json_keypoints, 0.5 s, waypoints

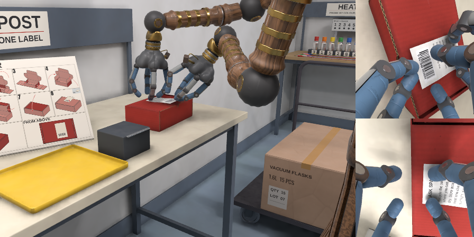R 751 -26 949, 12 1 -99, -72 69 -8, 59, tips 0 -40 179, 39 1 179, 0 39 179, -40 0 179. L 611 -30 953, 53 29 -80, 65 47 60, 33, tips 0 45 179, 8 3 178, -3 -8 177, -52 0 180. Base. Camera -103 1083 1264, 52 -80 -29, -84 -54 0
{"right": {"points": [736.5, -26.8, 1067.8, 779.0, -53.1, 951.8, 722.1, 1.0, 945.4], "thumb": [0.0, -39.6, 179.0], "index": [39.2, 0.6, 178.6], "middle": [0.5, 38.9, 178.7], "ring": [-40.0, -0.2, 179.0]}, "left": {"points": [547.3, -64.0, 1049.1, 628.1, -16.9, 969.3, 593.4, -42.1, 937.3], "thumb": [0.0, 44.7, 179.4], "index": [7.5, 2.7, 178.1], "middle": [-3.4, -8.3, 177.0], "ring": [-52.1, -0.3, 179.6]}, "base": [0.0, 0.0, 0.000]}

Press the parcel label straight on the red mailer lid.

{"right": {"points": [733.4, -27.7, 1079.6, 779.5, -56.3, 964.5, 718.2, 2.0, 956.8], "thumb": [0.0, -39.7, 179.1], "index": [48.2, -2.4, 181.6], "middle": [1.2, 45.1, 181.5]}, "left": {"points": [497.3, -23.0, 1085.6, 582.8, 5.0, 1003.9, 561.7, -18.5, 982.6], "thumb": [0.0, 44.8, 179.4], "index": [2.2, 0.0, 175.1], "middle": [-0.6, -4.1, 174.4], "ring": [-52.2, -0.3, 179.5]}, "base": [-0.4, -0.4, 0.000]}
